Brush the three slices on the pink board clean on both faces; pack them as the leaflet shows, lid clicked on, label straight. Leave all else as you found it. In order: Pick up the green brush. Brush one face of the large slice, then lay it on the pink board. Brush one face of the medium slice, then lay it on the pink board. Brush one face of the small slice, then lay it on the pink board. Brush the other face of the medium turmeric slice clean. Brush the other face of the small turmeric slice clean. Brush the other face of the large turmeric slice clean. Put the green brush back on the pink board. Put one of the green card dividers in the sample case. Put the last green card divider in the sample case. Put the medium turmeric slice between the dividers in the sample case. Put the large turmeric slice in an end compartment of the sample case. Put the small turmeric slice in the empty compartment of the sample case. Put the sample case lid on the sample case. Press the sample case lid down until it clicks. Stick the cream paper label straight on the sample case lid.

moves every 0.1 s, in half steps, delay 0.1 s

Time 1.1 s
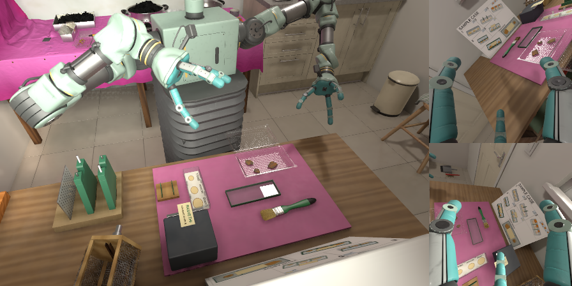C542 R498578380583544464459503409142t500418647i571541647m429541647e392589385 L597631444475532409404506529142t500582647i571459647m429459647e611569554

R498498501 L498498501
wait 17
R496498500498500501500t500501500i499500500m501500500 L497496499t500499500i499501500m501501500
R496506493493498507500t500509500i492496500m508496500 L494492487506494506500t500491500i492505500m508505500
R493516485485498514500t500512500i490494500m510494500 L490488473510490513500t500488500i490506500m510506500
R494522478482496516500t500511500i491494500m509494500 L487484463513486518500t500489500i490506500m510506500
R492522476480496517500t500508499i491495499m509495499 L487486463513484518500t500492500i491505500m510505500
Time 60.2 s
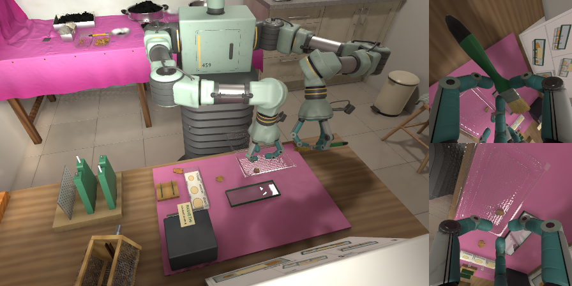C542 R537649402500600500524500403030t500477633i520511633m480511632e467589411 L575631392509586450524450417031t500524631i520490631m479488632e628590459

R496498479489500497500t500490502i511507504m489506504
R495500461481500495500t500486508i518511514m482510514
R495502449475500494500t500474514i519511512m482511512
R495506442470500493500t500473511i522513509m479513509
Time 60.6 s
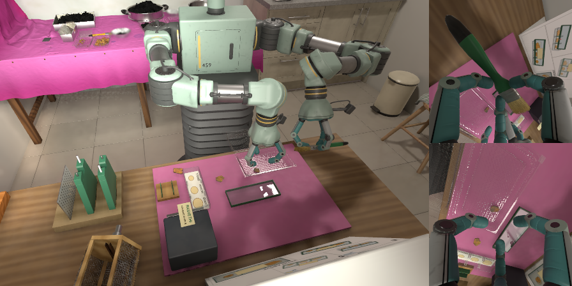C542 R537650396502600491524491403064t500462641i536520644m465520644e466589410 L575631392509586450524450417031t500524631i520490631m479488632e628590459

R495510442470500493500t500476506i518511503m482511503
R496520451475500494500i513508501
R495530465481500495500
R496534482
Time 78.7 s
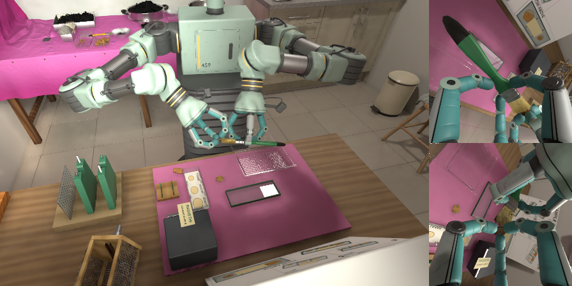C542 R504621389570564470520441421014t500485632i513507632m487507632e398604424 L521626389493586450498450414030t500525632i518489631m479488632e594585430

L480496505
L496486512
L509480515
L519480516
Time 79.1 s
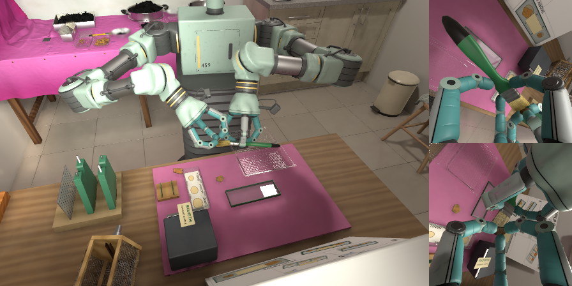C542 R503620389570564470519441421014t500485632i513507632m487507632e398604424 L519625390493586450498450414030t500525632i518489631m479488632e592584430

L523482514
Ri498499499m504496497 L520496506
L512508497
L495520489
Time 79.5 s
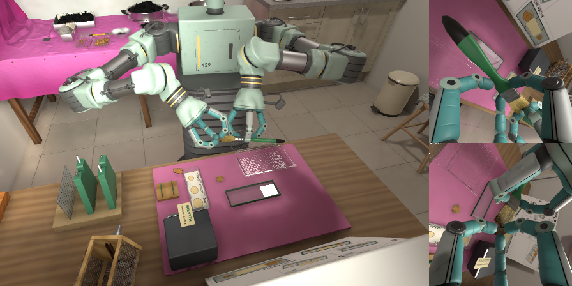C542 R504620389570564470519441421014t500485632i513507632m487507632e398604424 L522624391493586450498450414030t500525632i518489631m479488632e595583431

L480520487
L475508490
L479492496
L495480503
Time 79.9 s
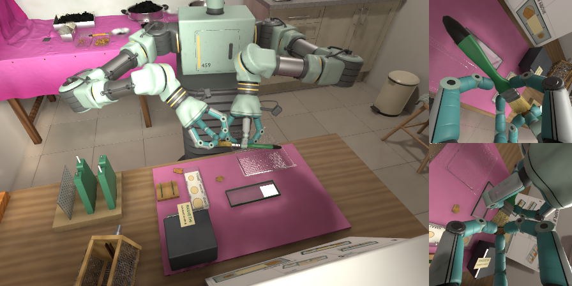C542 R503621389570564470519441421014t500485632i513507632m487507632e398604424 L519626389493586450498450414030t500525632i518489631m479488632e592585429

L511478510
L520478513i499502499m502506498
L523482514
L520494506
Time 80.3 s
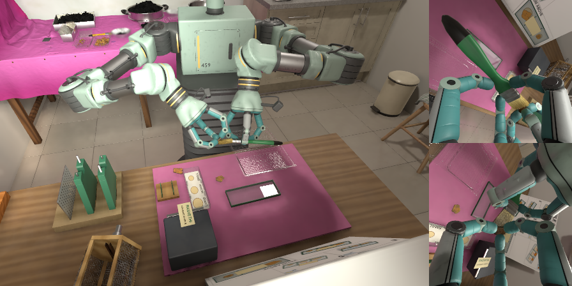C542 R504620389570564470520441421014t500485632i513507632m487507632e398604424 L521623391493586450498450414030t500525632i517489630m479488632e594582430

L512508497
L495518489
L480520487
L474510495
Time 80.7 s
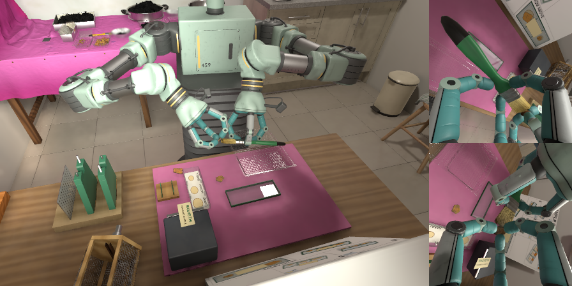C542 R504621389570564470520441421014t500485632i513507632m487507632e398604424 L521625389493586450498450414030t500525632i517489630m479488632e594584430

L479498504
L496486512
L509480515
L519480516t500494498i499503499m503507497
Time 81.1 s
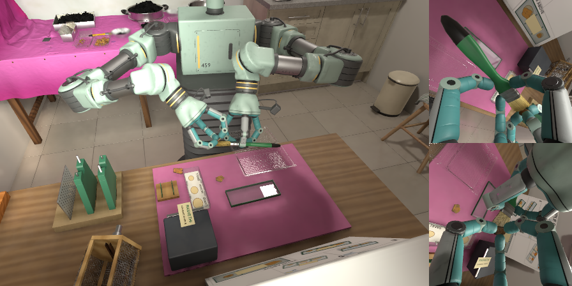C542 R503620389570564470519441421014t500485632i513507632m487507632e398604424 L519625390493586450498450414030t500525632i517489630m479488632e592583430

Rm504498498 L523482514t500495498i500502499m502506497
L520496506
L512508497
L495518489
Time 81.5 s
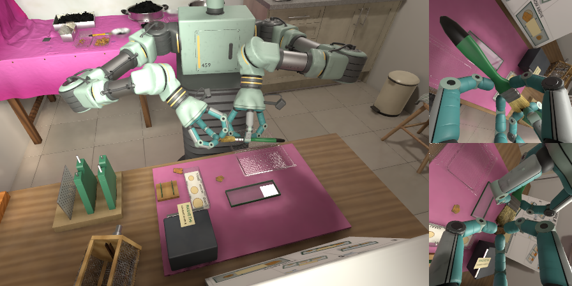C542 R504620389570564470519441421014t500485632i513507632m487507632e398604424 L522624391493586450498450414030t500525632i517489630m479488631e595583431

L480520487
L472510493
L479498504
Rt500503498i498498499 L496486512
